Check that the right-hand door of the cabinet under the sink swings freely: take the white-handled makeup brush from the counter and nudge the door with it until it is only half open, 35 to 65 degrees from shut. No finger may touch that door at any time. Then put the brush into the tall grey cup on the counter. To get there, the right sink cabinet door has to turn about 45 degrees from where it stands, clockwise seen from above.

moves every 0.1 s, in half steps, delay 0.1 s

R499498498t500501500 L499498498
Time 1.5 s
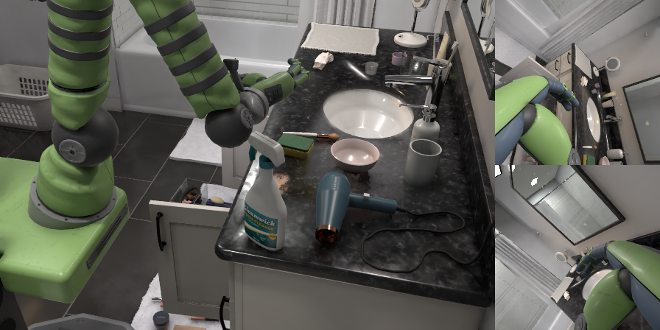C535 R507614493479518596597494522118t515472641i523610644m506610644e442533451 L394615612591513460467464413118t515527641i523390644m506390644e297548541

R501500502499500498500t500506502i500494500m500494500
R506500511498498494500t500511502i500488500m500488500
R513504525494494489500t500511504i500488500m500488500
R524506542488490483500t500512501i500488500m500488500
R535510562483486476500t500510500i500488500m500488500
R545512577480484469500t500506498i500488500m500488500
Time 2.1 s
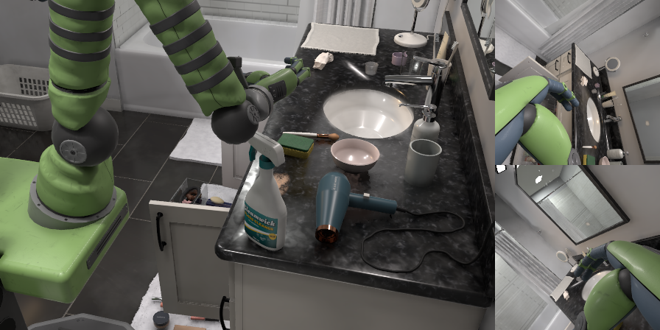C535 R509615497477522595596490525097t515485645i523596644m506597644e444533451 L394615612591513460467464413118t515527641i523390644m506390644e297548541

R548514587479482465500t500504499i500488500m500488500
R550514590476482464500t500505501i500488500m500488500
R550516590476482464500t500507499i500488500m500488500 L497498497
R550518590476482462500t500508499i500488500m500488500
R550526590476482464500t500506500i500495500m500494500
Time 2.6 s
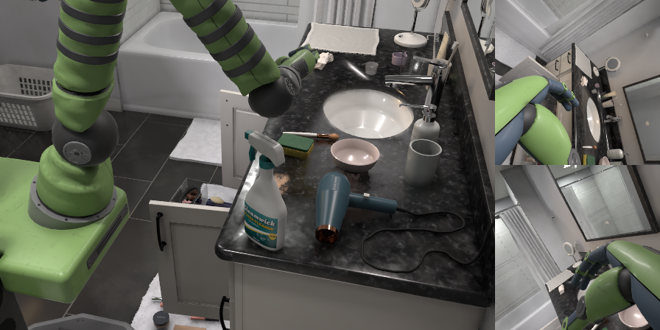C535 R519619514473543586587473541068t515494645i523577644m506577644e451535451 L394615612591513460467464413118t515527641i523390644m506390644e297548541

R550536590476484464500t500509501i500495500m500495500
R548552591476484464500t500512502i500497500m500496500
R547566589478484463500t500512501
R545578590479482465500t500503501i500497500
R545584590479482465500t500514501i499490497m500495498
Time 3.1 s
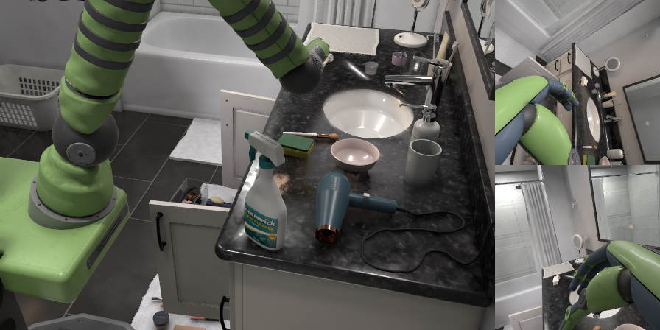C535 R530630533476564573572461557044t515509646i523568644m506567644e465540453 L394615612591513460467464413118t515527641i523390644m506390644e297548541

R545586590477482466500t500504500i500499500m500501500
R545588590477484466500t500508501i500497499m500498499e589558534
R545588590477484466500t500498500i501506502m500502501
R545588590479484465500
R543590589479484465500m500502501
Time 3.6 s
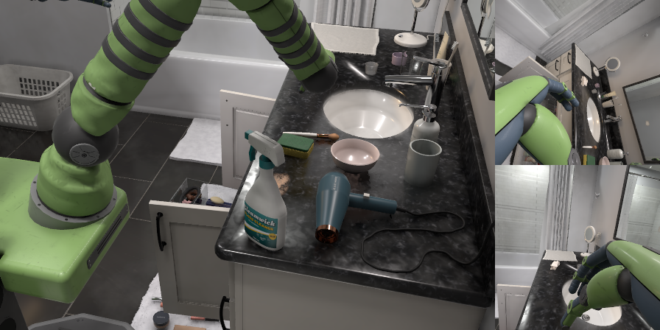C535 R541649552485579559553456573032t515518647i523563643m506565643e484551460 L394615612591513460467464413118t515527641i523390644m506390644e297548541

R541594585479484465500t500498499i500501500
R535598579480484467500
R533604573480484469500
R529602564482486473500
R526596554485488476500
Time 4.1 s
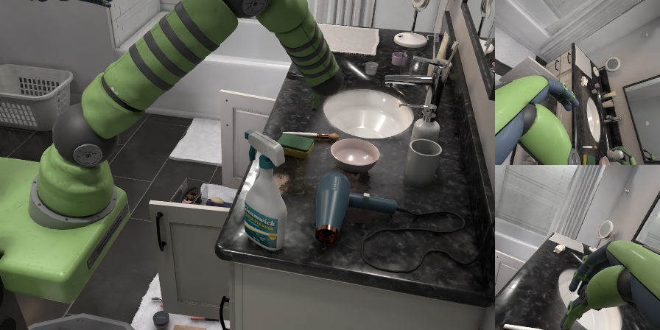C535 R551670569498590544533458585037t515515646i523567644m506567644e499566471 L394615612591513460467464413118t515527641i523390644m506390644e297548541

R519576542489490481500
R512554528492494484500
R506530517
R501512508498498494500
hold
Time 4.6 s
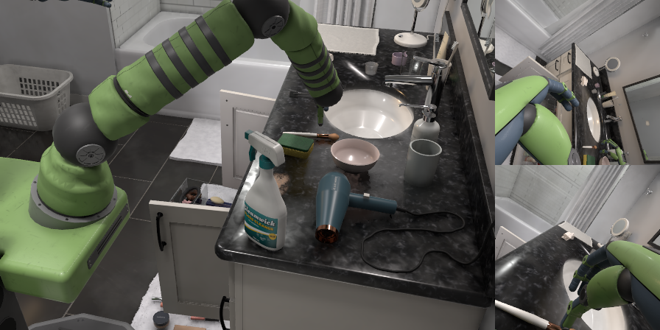C535 R556686577508593537522462590037t515515646i523567644m506567644e506578480 L394615612591513460467464413118t515527641i523390644m506390644e296547541

R497498499
hold
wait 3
R497494497
hold
R497494497
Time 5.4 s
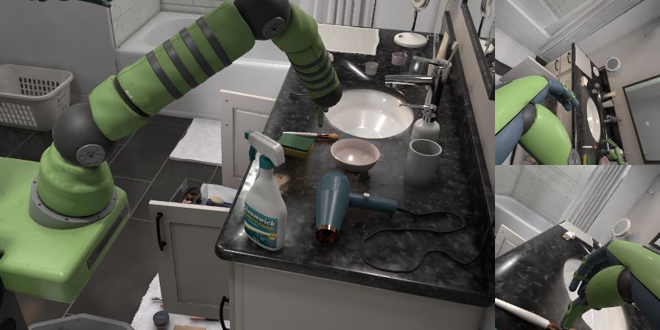C535 R556687577509593537521462590037t515515646i523567644m506567644e506579480 L394615612591513460467464413118t515527641i523390644m506390644e296548541

hold
hold
R498500501496500501500t500501500i500499500m500499500
R499506503490500502500t500509501i499494499m500497499
R499518504481500505500t500502500i500497500m500498500
R501528508472500506500t500507500i499495498m500497499
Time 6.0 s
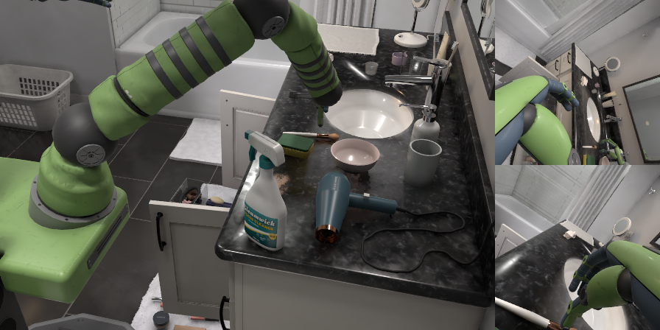C535 R556687577508593535521464591034t515517647i523565644m506566644e506578481 L394615611591513460467464413118t515527641i523390644m506390644e296548541

R502536510465500509500t500516500i499490497m500494498
R505540513462502507500t500499499i500501500m500499500
R505540513460502508500t500494500i501504502
R504538511462502507500
R501536508470500505500t500496500
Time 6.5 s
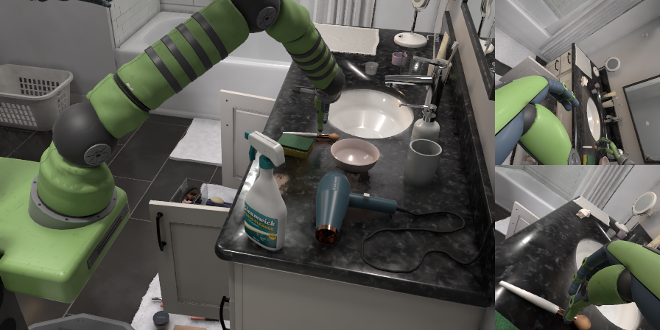C535 R556696578502599512523488597024t515523647i523562643m506563643e502580496 L394615612591513460467464413118t515527641i523390644m506390644e297548541

R499534504478500504500
R501530502
R500524500494502500500
R497518499
R497512499
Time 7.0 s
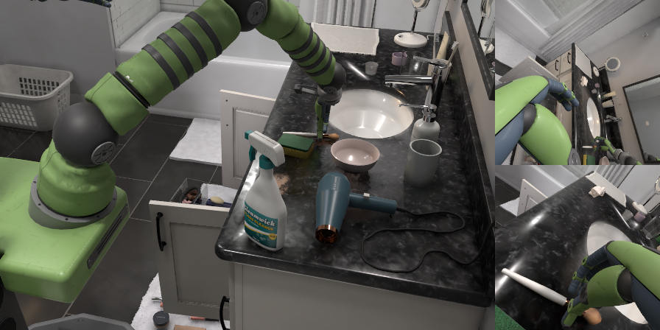C535 R557703579499600497523504597030t515519647i523563644m506563643e498586509 L394615612591513460467464413118t515527641i523390644m506390644e296547541

R497506499500500500500
hold
hold
hold
Rt500505500i500495500m500496500
hold
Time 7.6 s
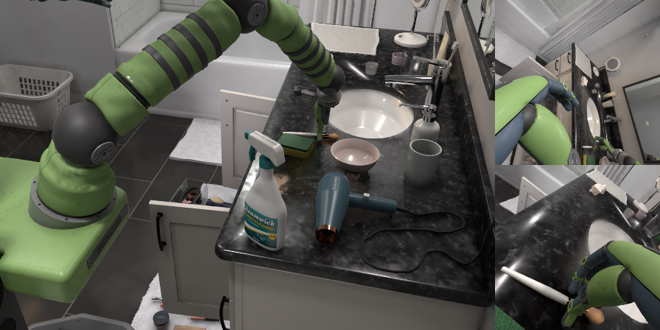C535 R557705579499600496523504597030t515519647i523563644m506563643e498587510 L394615612591513460467464413118t515527641i523390644m506390644e296547541

Rt500505500i500495500m500495500
Rt500505500i500495500m500495500
Rt500505500i500495500
Rt500505500i500495500m500495500
Rt500505500i500495500m500495500
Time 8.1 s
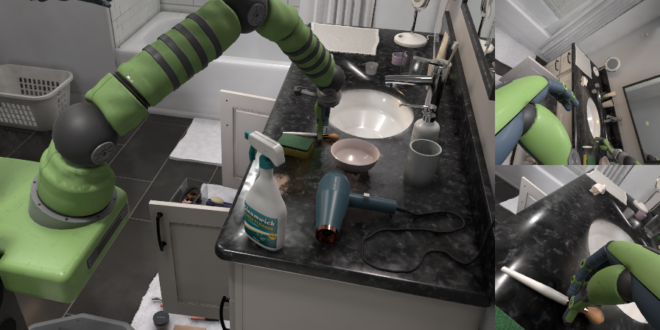C535 R557705579499600496523504597016t515524646i523555644m506556643e498587510 L394615612591513460467464413118t515527641i523390644m506390644e296548541

Rt500505500i500495500m500495500
Rt500501500i499499500m500500499
Rt501508500i499496498m500499499
Rt501515500i498493496m500497498
Rt501519500i498490496m500495498
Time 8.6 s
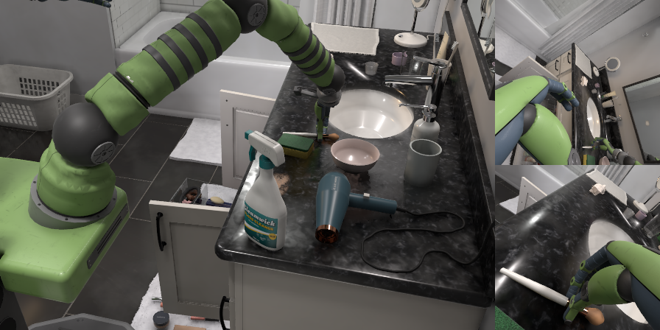C535 R557705579499600496523504597012t515526646i523552644m506553643e498587510 L394615612591513460467464413118t515527641i523390644m506390644e296548541

R497496497t501518499i498491496
R497488499t501518499i498490496m500495498
R497470499t502517499
R499448498m499494497
R490430497500502500500
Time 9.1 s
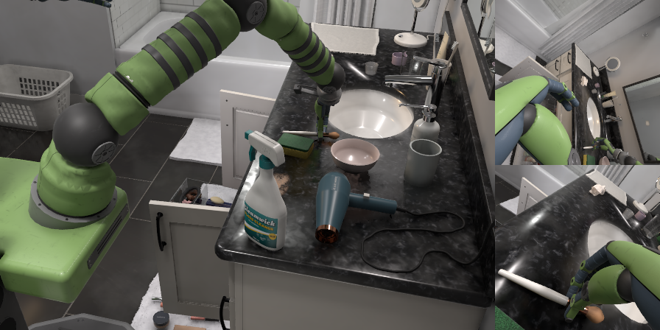C535 R557702579499600496523504597010t514528647i523552644m506554644e497586510 L394615612591513460467464413118t515527641i523390644m506390644e296548541

R476422494499506503500
R450432491494514506500
R422450486490524508500
R398470482485532512500
R379484476483538512500
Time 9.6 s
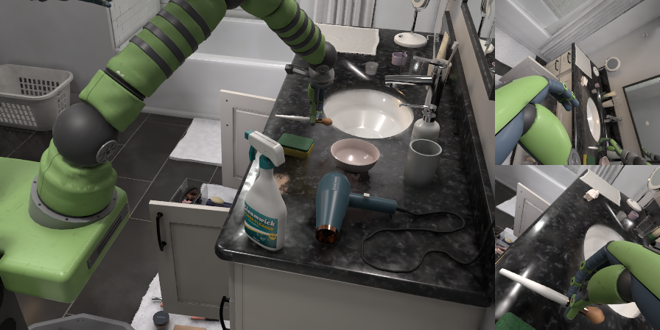C535 R548690577495600493532508595010t514528647i523552644m506553644e489574509 L394615612591513460467464413118t515527641i523390644m506390644e296547541

R367492474482540515500
R363496473482542515500e387450545
R363498473480542516500
R363500473480544516500
R365500473480544516500
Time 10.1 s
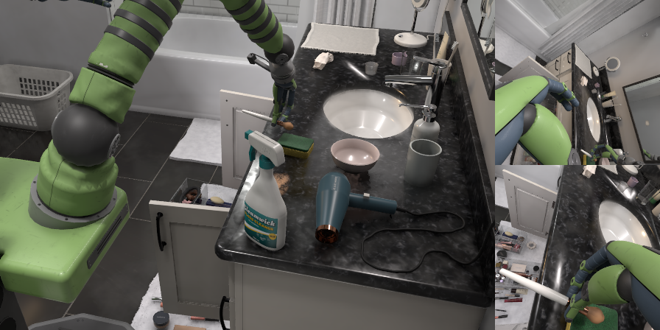C535 R520689572481597484556524579010t514528647i523552644m506553644e469562516 L394615612591513460467464413118t515527641i523390644m506390644e296548541

R364500471480544516500
R364498471480542516500
R362498471480542516500e361498540
R366504470482542515500e367506538
R373516467482542515500
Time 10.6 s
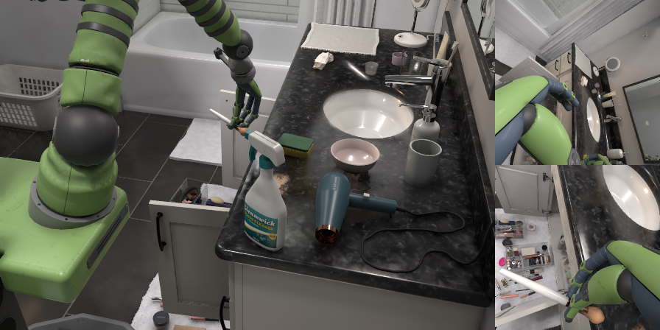C535 R490688566464591480573541554010t514528647i523552644m506553644e442557524 L394615612591513460467464413118t515527641i523390644m506390644e296548541

R388534460482540515500
R405558454484538514500
R421580446483536512500
R431598440485534512500
R440608434485532512500
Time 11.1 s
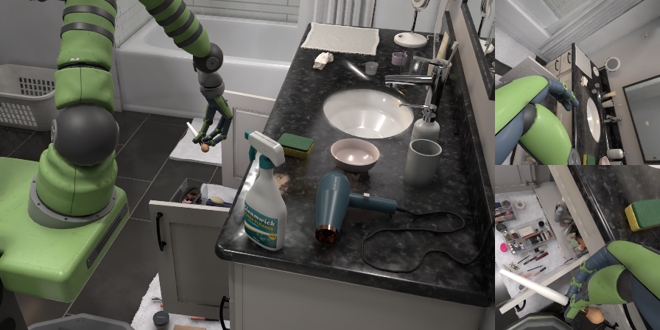C535 R468699558450584482580553526010t514528647i523552644m506553644e424561531 L394615612591513460467464413118t515527641i523390644m506390644e297547541

R442614434486532514500e531562550
R444614433485532512500e540568551 L501498497
R444614433487532511500e547574549
R444614433487532511500e559578547
R443616431487534511500e571584542
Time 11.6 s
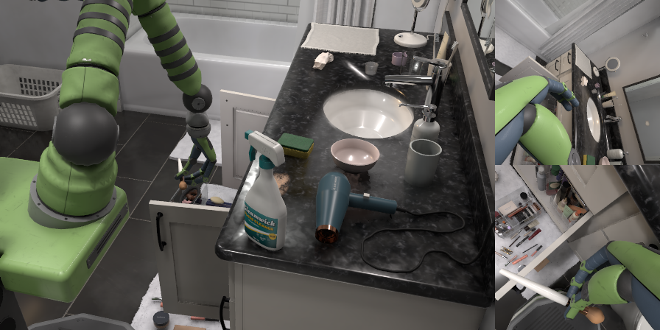C535 R455722545439578486578562502010t514528647i523552644m506553644e431574541 L394615612591513460467464413118t515527641i523390644m506390644e297547541

R445614435487532511500e580592539
R448614438487530511500e586598533
R456610448489526510500e586604526
R466608464492522507500e574606522
R479600482495514504500e554600521
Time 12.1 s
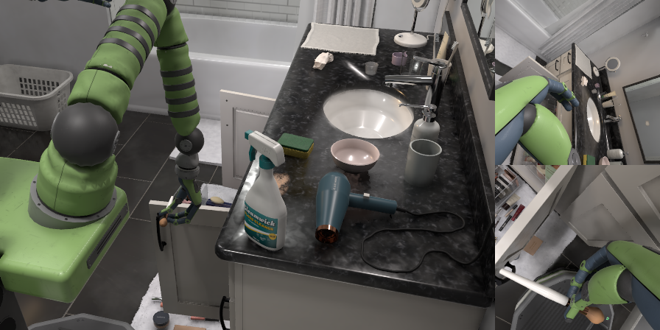C535 R443746533430572494571567479010t514528647i523552644m506553644e447593549 L394615612591513460467464413118t515527641i523390644m506390644e297548541

R489590498e532594518
R498572507
R501552508
R502532506
hold
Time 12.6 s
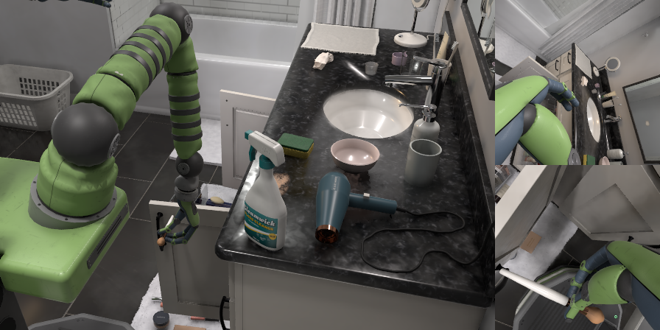C535 R442763533429570496569568475010t514528647i523552644m506553644e455611552 L394615612591513460467464413118t515527641i523390644m506390644e296548541

hold
hold
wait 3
R502500499
hold
hold
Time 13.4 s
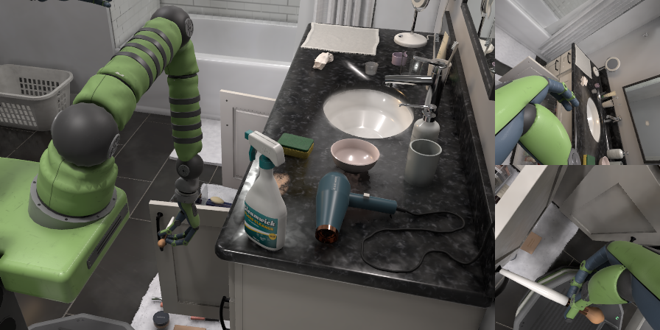C535 R442764533429571496569568475010t514528647i523552644m506553644e455613552 L394615612591513460467464413118t515527641i523390644m506390644e296548541

hold
R500498500500502500500
R499498503
R498498507
R500498513500502500500
R500496519
